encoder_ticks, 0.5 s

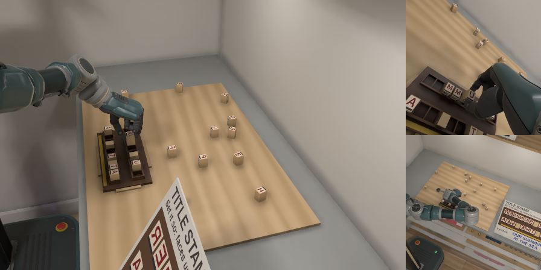R joints 98 72 -124 135 -147 59 -98, 432 -209 74, 1 0 -100, 100 1 1, 9, tips 15 29 124, 15 61 126, 7 45 63, -10 42 56, -22 42 51. Torso joints 679. Base. Camera 390 -1030 643, 23 78 -58, 96 -27 1
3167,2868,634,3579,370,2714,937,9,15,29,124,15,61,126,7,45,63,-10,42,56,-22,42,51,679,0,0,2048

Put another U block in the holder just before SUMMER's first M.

3135,2862,645,3570,347,2709,949,0,17,44,120,17,47,121,7,45,62,-10,42,56,-21,41,51,675,0,0,2048
